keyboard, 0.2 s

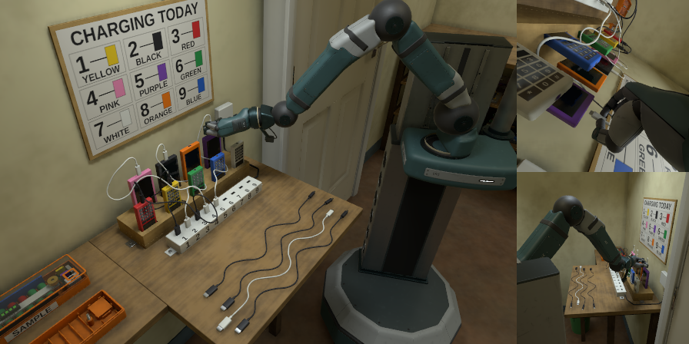R -149 559 1018, -75 21 63, -64 -2 -76, 1, tips 18 35 107, 18 56 109, 7 45 63. Base. Camera 749, 0 59 81, 100 0 0

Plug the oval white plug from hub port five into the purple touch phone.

> d1 f5 j1 x1
